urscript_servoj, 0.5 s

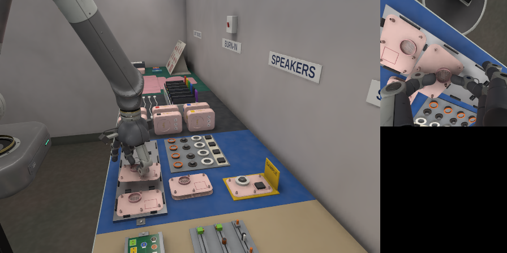R joints -6 18 4 137 -5 30 -116, 410 70 856, -2 4 -100, -43 90 5, 30, tips 0 -28 158, 30 97 175, 0 25 160, -30 98 175. Torso joints 731. Base. Camera 419 -644 1307, 22 89 -41, 97 -25 -2
servoj([-0.1062, 0.3200, 0.0621, 2.3838, -0.0796, 0.5290, -2.0324])
rq_move(205)
set_thumb([0.000, -0.028, 0.158])
set_index([0.030, 0.097, 0.175])
set_middle([0.000, 0.025, 0.160])
set_ring([-0.030, 0.098, 0.175])
set_torso([0.731])
set_base([0.000, 0.000, 0.0000])

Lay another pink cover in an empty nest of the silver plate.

servoj([-0.1108, 0.3632, 0.0690, 2.3962, -0.0586, 0.4798, -2.1613])
rq_move(229)
set_thumb([0.000, -0.025, 0.157])
set_index([0.030, 0.098, 0.175])
set_middle([0.000, 0.019, 0.158])
set_ring([-0.030, 0.098, 0.174])
set_torso([0.730])
set_base([0.000, 0.000, 0.0001])
